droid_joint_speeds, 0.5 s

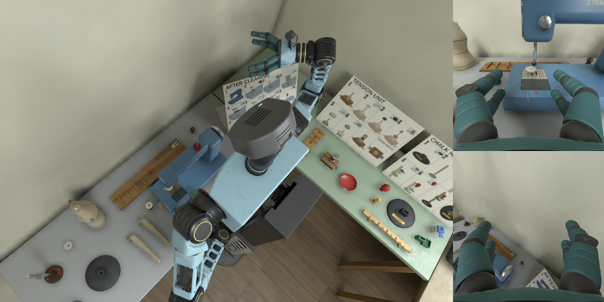R joints 12 61 66 142 -65 89 -79, 303 -266 619, 78 56 -28, 61 -79 10, 112, tips 19 -66 131, 19 66 131, -19 66 131, -19 -66 131. L joints -41 41 -58 106 68 75 35, 194 167 92, 99 -1 -13, -1 -100 0, 78, tips 19 46 131, 19 -48 131, -19 -48 131, -19 47 131. Torso joints 811. Base. Camera -2 308 1290, 18 -35 -92, -73 -68 12

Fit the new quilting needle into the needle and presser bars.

[0.00, 0.00, 0.00, 0.00, 0.00, 0.00, 0.00, 0.00, 0.000, 0.000, 0.000, 0.000, 0.000, 0.000, 0.000, 0.000, 0.000, 0.000, 0.000, 0.000, -0.01, 0.00, -0.01, -0.01, -0.01, 0.01, 0.00, 0.68, 0.000, -0.037, -0.001, 0.000, 0.034, -0.001, 0.000, 0.034, -0.001, 0.000, -0.034, -0.001, 0.000, 0.000, 0.000, 0.000]
